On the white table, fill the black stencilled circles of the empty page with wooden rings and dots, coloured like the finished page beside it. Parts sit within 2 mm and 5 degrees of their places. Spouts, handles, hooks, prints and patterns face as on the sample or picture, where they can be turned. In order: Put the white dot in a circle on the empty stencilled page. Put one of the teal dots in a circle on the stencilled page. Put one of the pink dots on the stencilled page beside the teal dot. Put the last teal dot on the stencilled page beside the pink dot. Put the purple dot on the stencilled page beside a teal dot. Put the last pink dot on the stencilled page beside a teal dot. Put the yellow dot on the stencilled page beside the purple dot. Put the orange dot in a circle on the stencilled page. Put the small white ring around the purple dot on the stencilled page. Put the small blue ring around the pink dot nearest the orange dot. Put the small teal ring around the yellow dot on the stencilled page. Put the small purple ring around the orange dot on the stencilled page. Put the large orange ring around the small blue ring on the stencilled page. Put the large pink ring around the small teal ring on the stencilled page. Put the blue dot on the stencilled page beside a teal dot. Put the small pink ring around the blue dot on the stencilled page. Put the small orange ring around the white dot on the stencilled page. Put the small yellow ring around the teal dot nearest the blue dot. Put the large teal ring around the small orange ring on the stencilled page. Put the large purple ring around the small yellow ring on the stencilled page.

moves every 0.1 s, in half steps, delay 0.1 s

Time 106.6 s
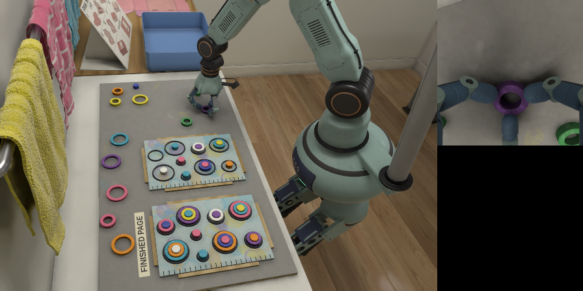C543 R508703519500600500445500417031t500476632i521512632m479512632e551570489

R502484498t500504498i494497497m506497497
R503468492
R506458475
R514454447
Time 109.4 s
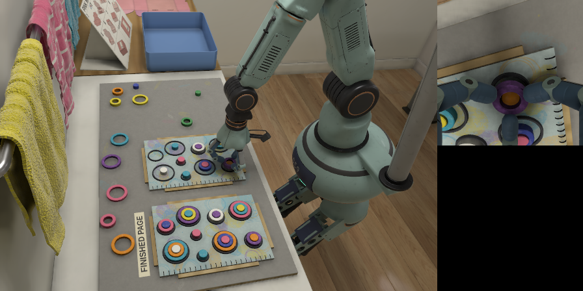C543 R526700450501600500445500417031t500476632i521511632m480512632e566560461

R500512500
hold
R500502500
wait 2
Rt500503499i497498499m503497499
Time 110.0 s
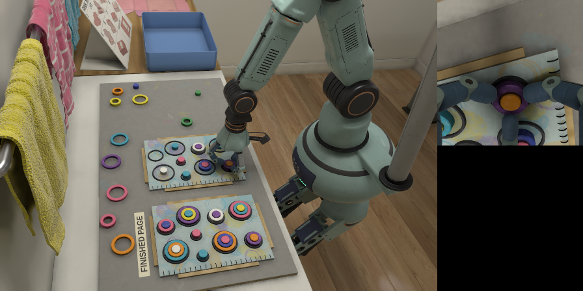C543 R526701450500600500445500417031t500476632i521511633m480512632e565561460

Rt500501500i499500500m501500500
Rt500498500i502501500m498501500
Rt500496500i504502500m496502500
Rt500491500i508505500m492504500
Rt500491503i508505503m491505503
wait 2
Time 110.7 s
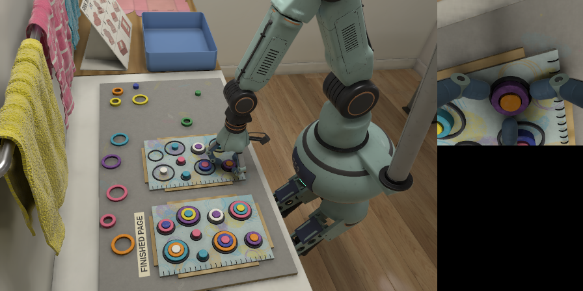C543 R526701450501600500445500417050t500467635i529516635m471516634e565561460

R500494500m499501501
R500484500
R496474494
R482466481
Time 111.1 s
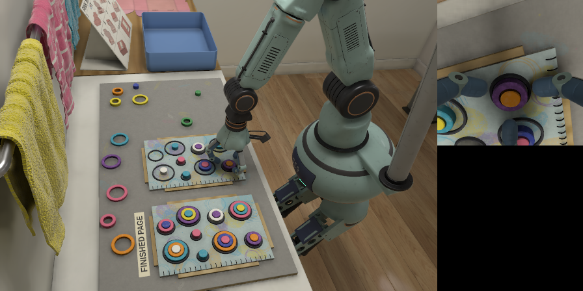C543 R526698449500600500444500417053t500466635i530517635m470517635e567559461

R465468463
R447478442
R434490429
R427496426
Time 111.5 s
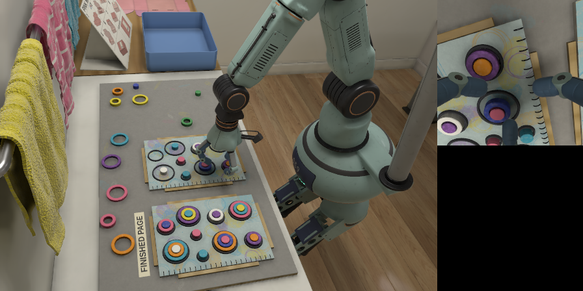C543 R515693438501600500444501417053t500466635i530517635m470517635e565561458

R425500424
R425500422
R425500422
R427500424
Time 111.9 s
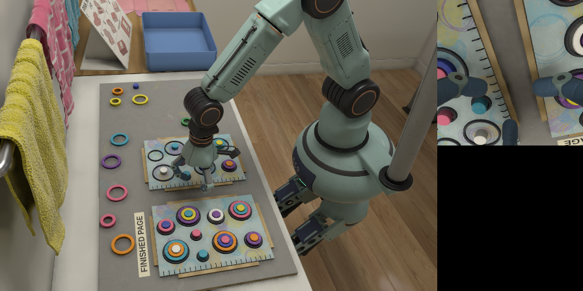C543 R499693421501600501444501417053t500466635i530517635m470517635e555570450

R427500422
R425500422
R425500424
R425500422
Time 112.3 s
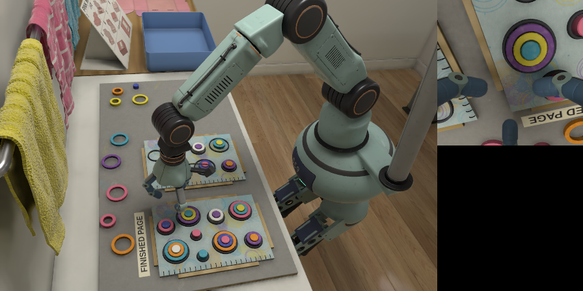C543 R482693405501600501444501417053t500466635i530517635m470517635e545581441

R425502422
R425502422
R427504426
R434508433
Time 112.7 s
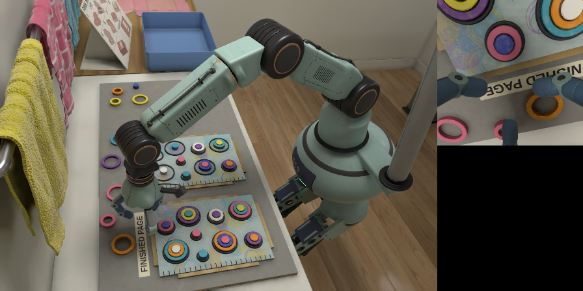C543 R467693388501600501444501417053t500466635i530517635m470517635e536600431

R447514446
R467518467
R483516483
R494508495
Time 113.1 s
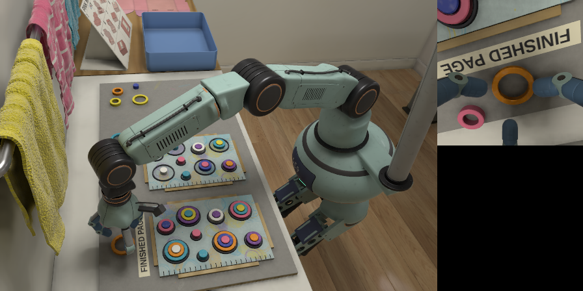C543 R459697380501600501444501417053t500466635i530517635m470517635e531616426

R498502498
hold
hold
R500510500
R500520500
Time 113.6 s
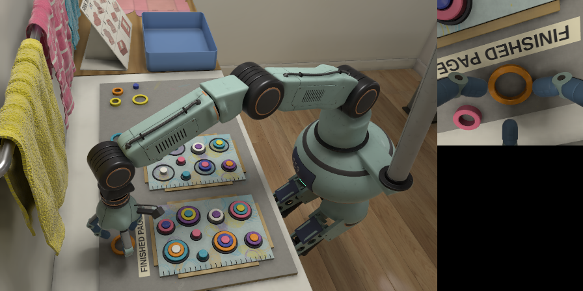C543 R459697380500600500444500417053t500466635i530517635m470517635e531617426

R500526500
R500526500
R500520500
R500512500
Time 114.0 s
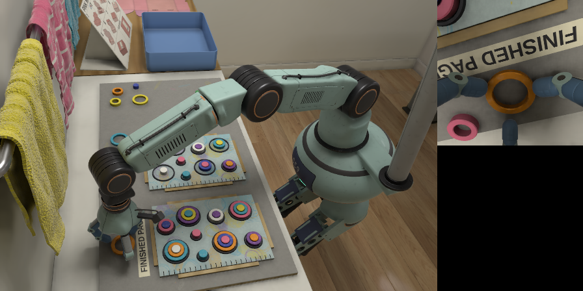C543 R459703380500600500444500417053t500466635i530517635m470517635e530619425

hold
R500502500
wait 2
Rt500506497i496498497m505497497
hold
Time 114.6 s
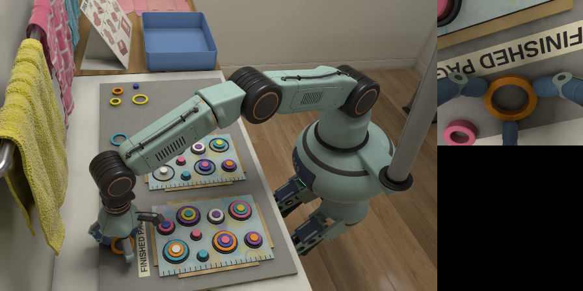C543 R459704380500600500444500417052t500466635i530517635m470517635e530619425

Rt500501499i499500500m501500500
Rt500501500i497499500m502499500
Rt500501500i496498500m504498500
Rt500502499
R500502500t500503499i496498499m504498499
R500500500
R500496500
R500492500m505497498
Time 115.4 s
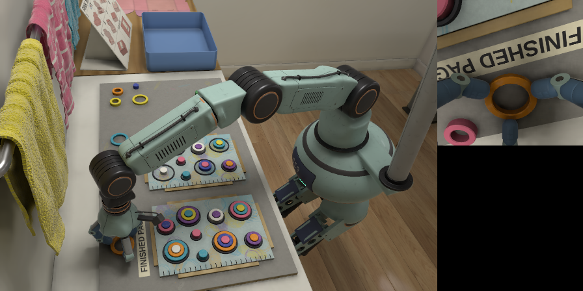C543 R459703380500600500444500417048t500469634i528516634m472516634e530619425

R502480504t500503498i495497498
R507464507
R518456527
R537456553
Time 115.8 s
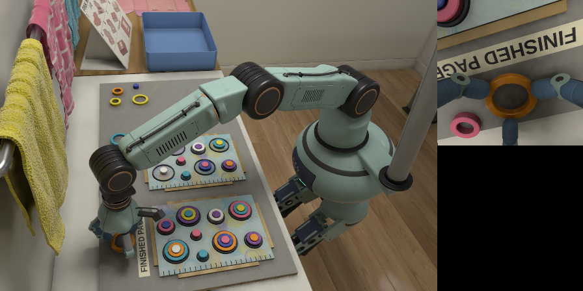C543 R460698381500600500444500417048t500468633i528516634m472516634e532611427

R554466574
R561482585
R566496589
R566500591
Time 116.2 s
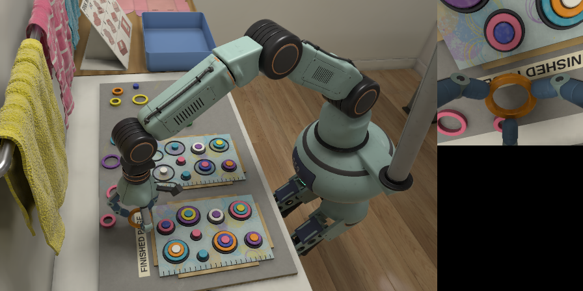C543 R471692397499600500444499417048t500468633i528516634m472516634e540588438

R566500591
R566502591
R566502589
R566500591
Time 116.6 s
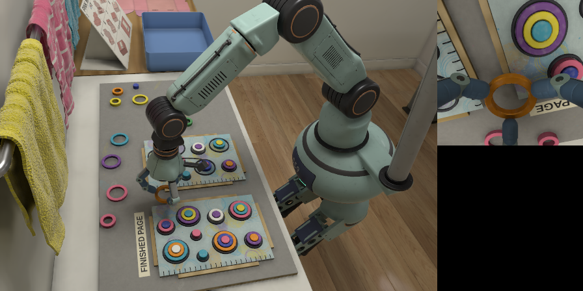C543 R486692417500600500444499417048t500468633i528516634m472516634e549574448

R564500589
R566502591
R561504583
R554506574
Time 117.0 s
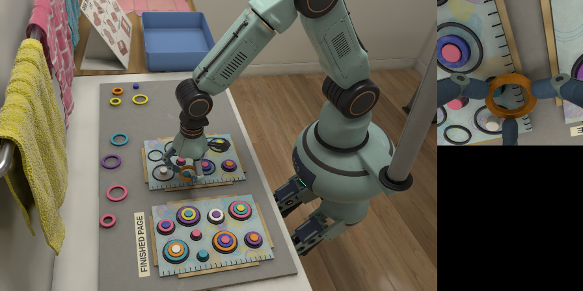C543 R500692436500600499445499417048t500468633i528516634m472516634e558565457

R541512557
R525518536
R512516519
hold
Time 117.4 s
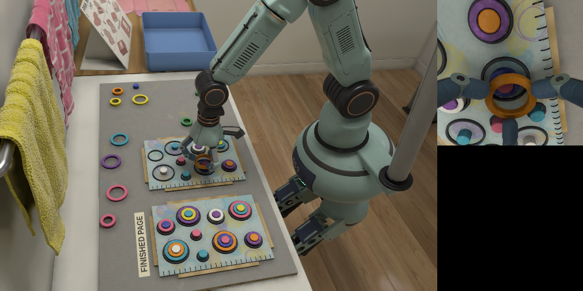C543 R507695447500600499444500417048t500468633i528516634m472516634e560564460

hold
hold
R502506502
R502512502
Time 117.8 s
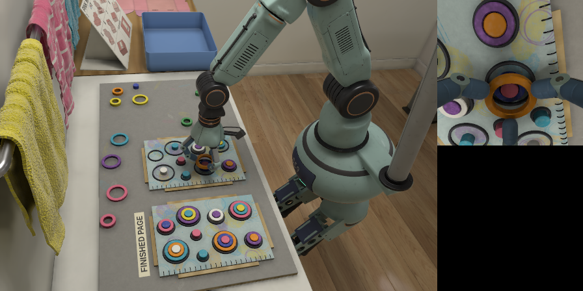C543 R508696448500600500445500417048t500468633i528516634m472516634e559564460

R500516502
R500518500
R500516498
R500514498
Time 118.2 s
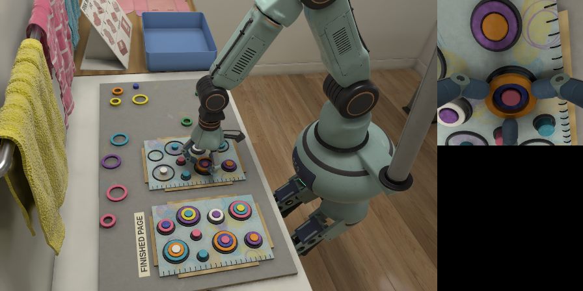C543 R508700448501600500444500417048t500468633i528516634m472516634e557566459

R500510500
R500508500
hold
hold
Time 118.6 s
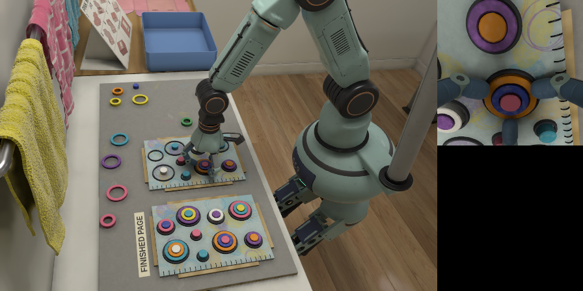C543 R508701447500600500445500417048t500468634i528516634m472516634e556566459

hold
R500500500t500502500i498498499m502498499
Rt500500501i499500500m501500500
R500498500t500498502i502501502m498501502
R500496500
R500490500i501501502m499501502
R498480498i501501501m499501501
R485470493
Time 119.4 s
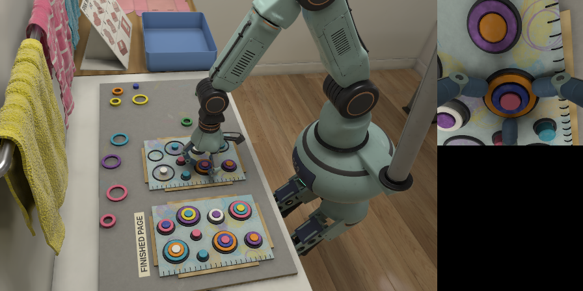C543 R508700447500600500444500417051t500466635i529517636m471517636e558565459

R471468486i501501500
R448476476t500499500
R427484466t500499501
R414492459
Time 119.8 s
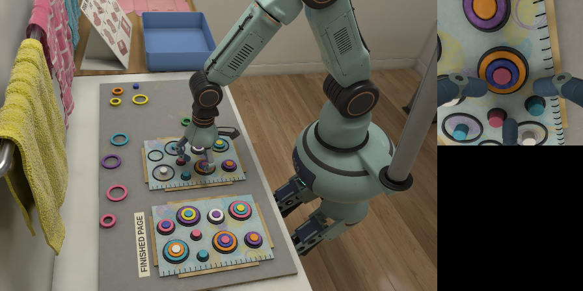C543 R499694444501600500444500417053t500466636i530518636m470517636e555567458

R410498458
R408500458
R408500458
R408500456
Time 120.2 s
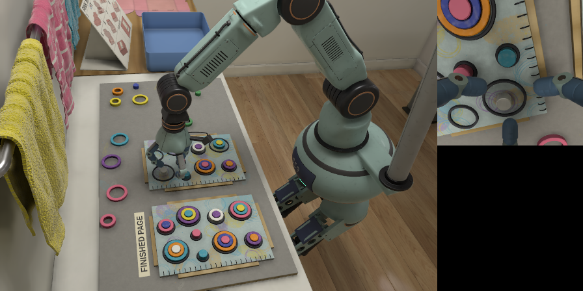C543 R480693435501600500444501417053t500465636i530518636m470517636e544577453

R410500458
R410502458
R412504459
R423508464
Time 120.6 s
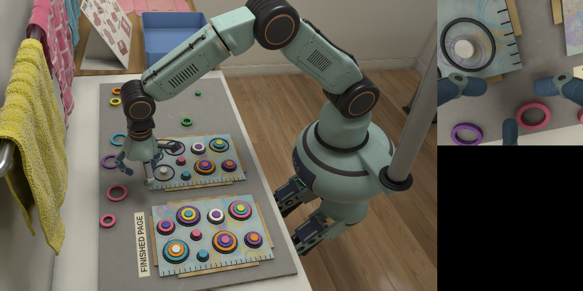C543 R460693426501600500444501417053t500465637i530518636m470517636e532592448

R437512471
R458516479
R477520488
R490512495
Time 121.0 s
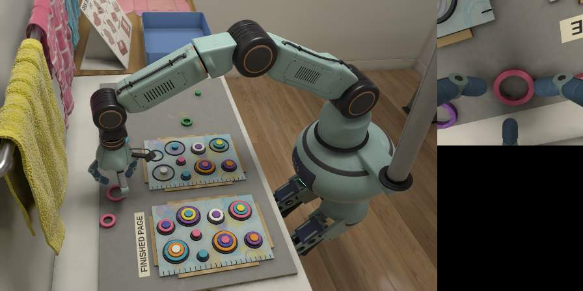C543 R449696420501600500444501417053t500465637i530518636m470517636e526605446

hold
R500500500
hold
R500502500t500500499m500500499
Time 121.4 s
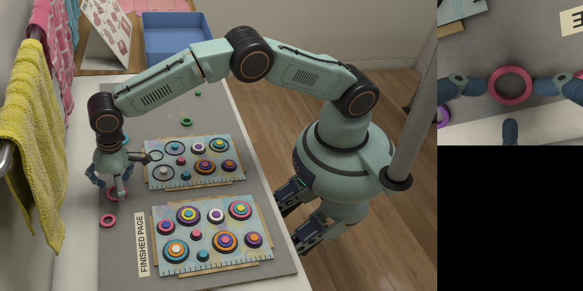C543 R448697420501600500444500417053t500465637i530518636m470517636e526605446

R500510500
R502520500
R500526500
R500524500
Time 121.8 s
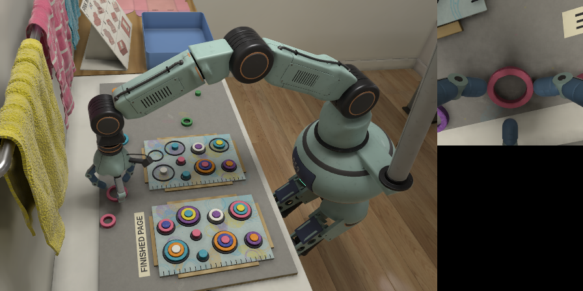C543 R448700420500600500444500417053t500465636i530518636m470517636e525607445

R500518500
R500512500
R500506500
hold
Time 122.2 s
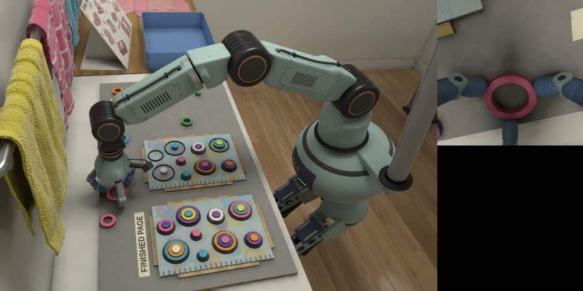C543 R448704420500600500444500417053t500465636i530518636m470517636e525608445

hold
Rt500503498i496497496m504498497
Rt500505497
hold
Rt500501501i499500501m501499500
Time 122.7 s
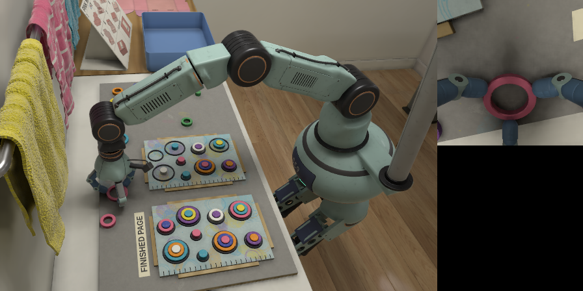C543 R448704420500600500444500417048t500468634i528516633m472516633e525608445

R500502500t500501501i497498500m504498499
hold
Rt500503499i496498499m505497498
R500502500m504497498
R500500500i495498498
R500496500t500504498m505497497
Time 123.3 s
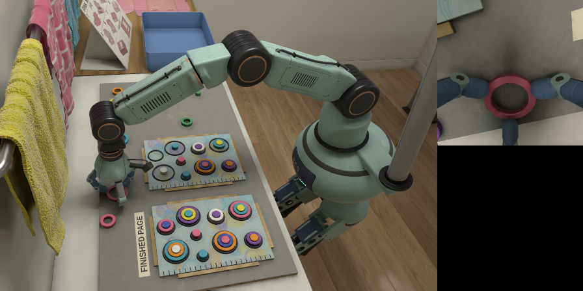C543 R448703420500600500444500417048t500468634i528516634m473516634e525608445

R500488500
R504474504
R513460509
R534456525
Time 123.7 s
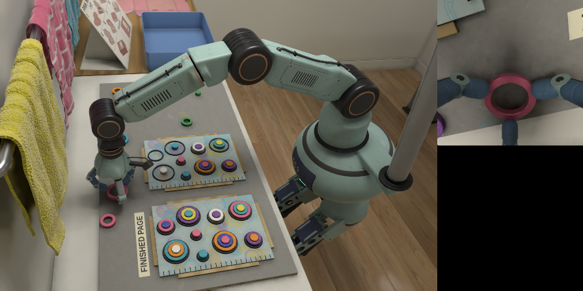C543 R449700420500600500444500417048t500468634i527516634m472516633e527604446

R556460541
R573472554
R580486561
R584496563
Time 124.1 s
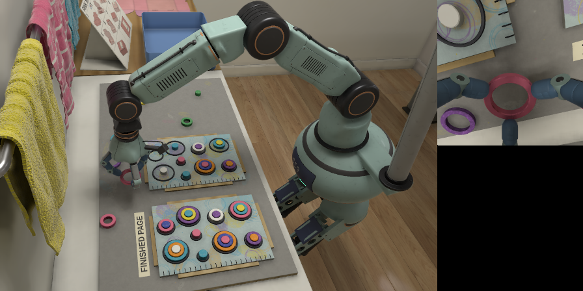C543 R461692430500600500444500417048t500468634i527516634m472516633e537585452

R584500563
R584500563
R586500563
R584500563
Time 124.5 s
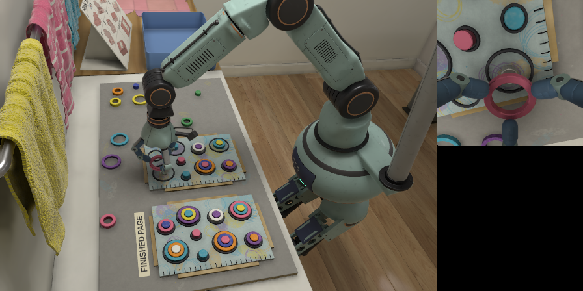C543 R480692443500600500445499417048t500468634i527516634m472516633e548573458

R584500563
R584500563
R582500563
R582500561
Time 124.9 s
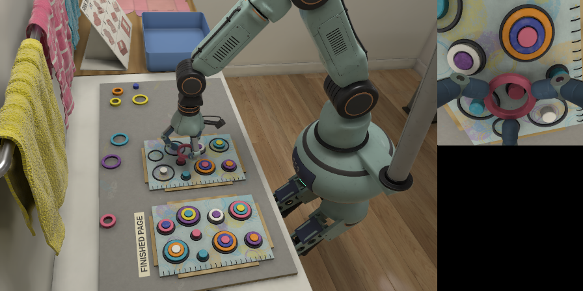C543 R498692457500600499445499417048t500468634i527516634m472516633e558564464

R582502561502500500500
R571506554
R558510543
R541514529
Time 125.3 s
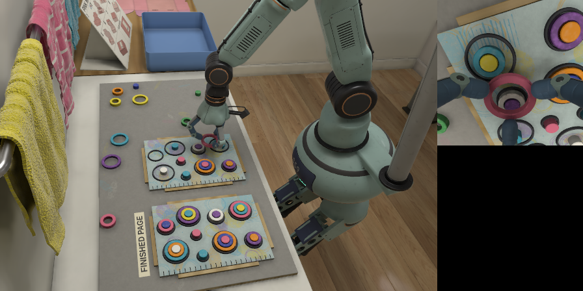C543 R514693469499600500445499417048t500468634i527516634m472516633e567559468

R524516518
R511512507
R502504502
hold
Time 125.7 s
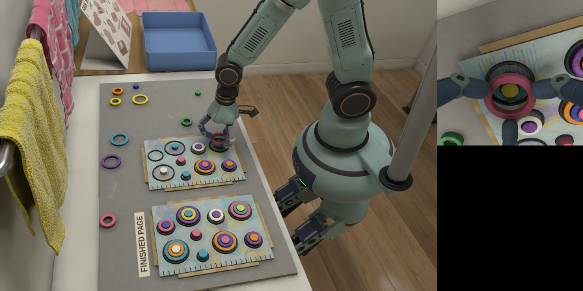C543 R519696472500600500445500417048t500468634i527516634m472516633e566559468

hold
R500506500
R500514500
R500518500
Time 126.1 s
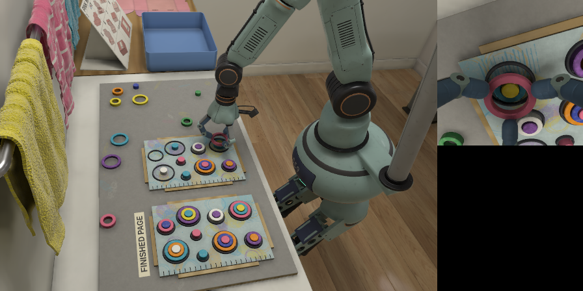C543 R519696472500600500445500417048t500468634i527516634m472516633e565560468

R500518500
R500518500
R500514500
R500510500i495497498m506498498
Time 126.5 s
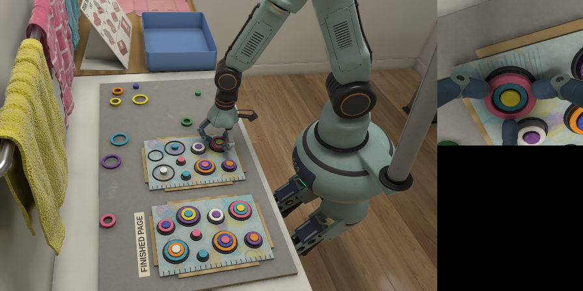C543 R519700472500600500445500417048t500468634i527516634m472516633e562562468

R500508500
hold
hold
Rt500503499i496498499m504498499
R500500500t500501500i499499500m502499500
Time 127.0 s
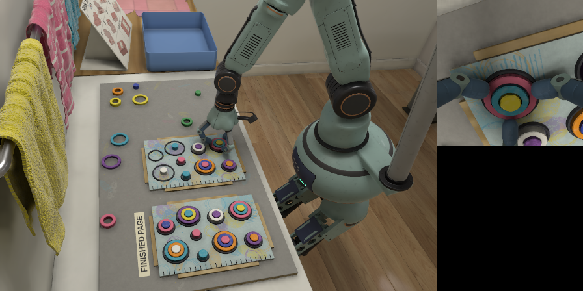C543 R519701472500600500445500417048t500468634i528516634m472516634e561562468

Rt500499501i501501501m499501501
R500498500i502501502m498501502
R500490500
R500480500
R500472500t500499501
R500468500t500499500
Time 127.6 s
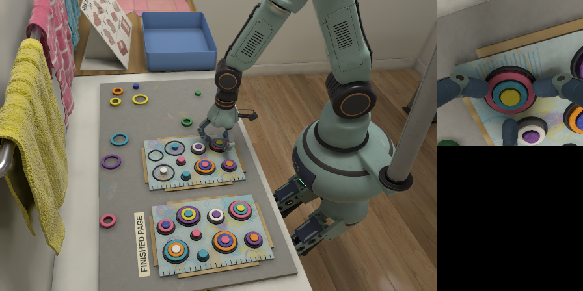C543 R519697472500600500445500417051t500467635i529517636m471517635e565560468

R500472500t500499500i501500500
R500480500t500499500
R500490500t500499501
hold
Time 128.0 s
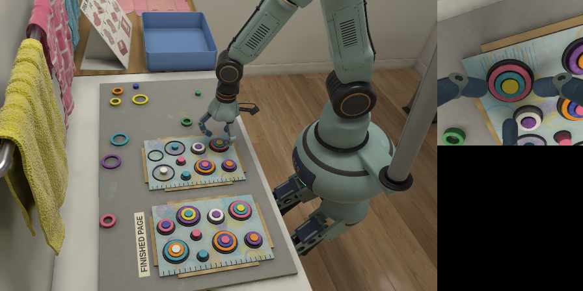C543 R519693472500600500445500417052t500466635i530517636m471517635e569558468

hold
hold
B506495500
B515487500
B524479500
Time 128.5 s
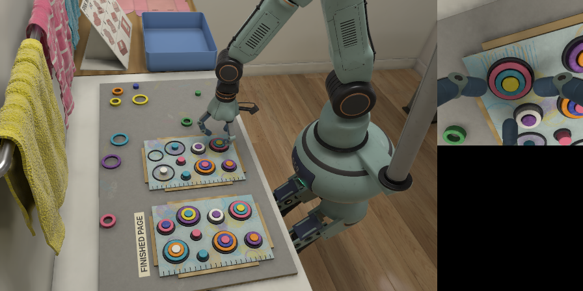C543 R516692473499600500445500417053t500465636i530517636m471517635e565558470

B529474499
B529474499
B525478499
R502498500 B517485500
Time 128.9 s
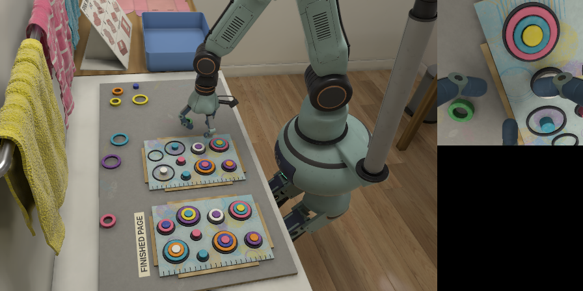C543 R501693481500600500444500417053t500465636i530517636m471517635e551558477

hold
hold
hold
hold
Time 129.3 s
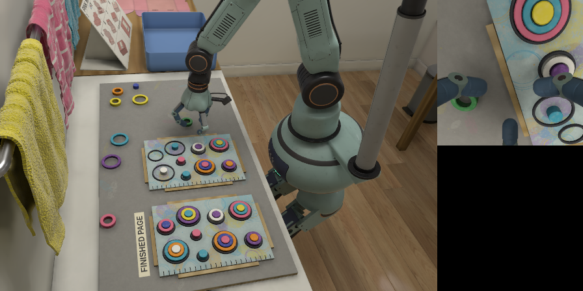C543 R499692482500600500444500417053t500465636i530517636m471517635e549558478

hold
hold
hold
R489504513t500507497i494496497m506497497
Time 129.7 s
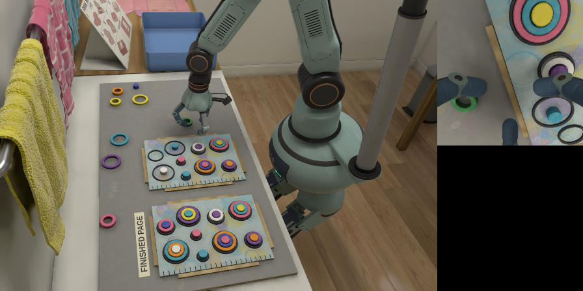C543 R499693482500600500444500417053t500465636i530517636m471517635e549558477

R476508528t500513497i490494497m510494497
R460506546i490494497
R445504561t500506499i494497499
R432502574i496498499m504498499
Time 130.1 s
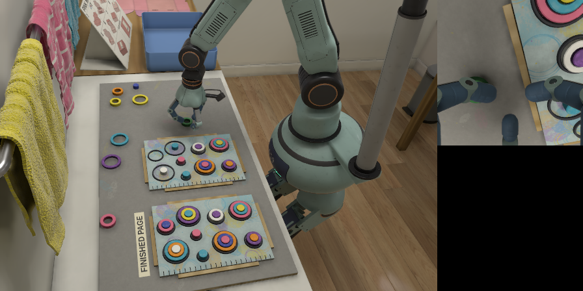C543 R491694491500600500444500417030t500478633i521512633m480512633e543561481

R427500583t500501500m502499500
R427500585
R427500585
R427500583
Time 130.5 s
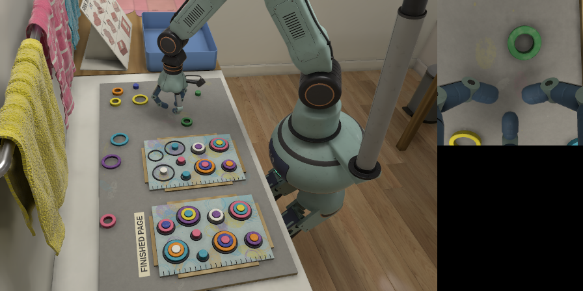C543 R475694509500600499444500417027t500478633i519511632m482511633e532568489

R427500583
R427500583
R427500583
R427500583
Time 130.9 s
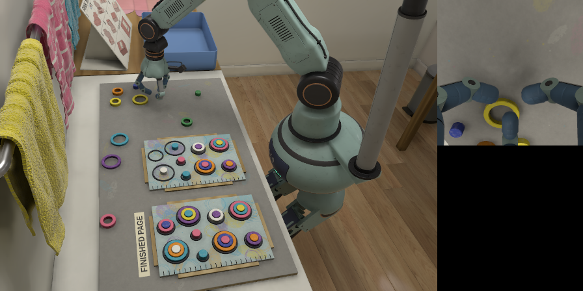C543 R459694527501600499444500417027t500478633i519511632m482511633e522578498

R429502583
R436508574
R445514561
R461518542
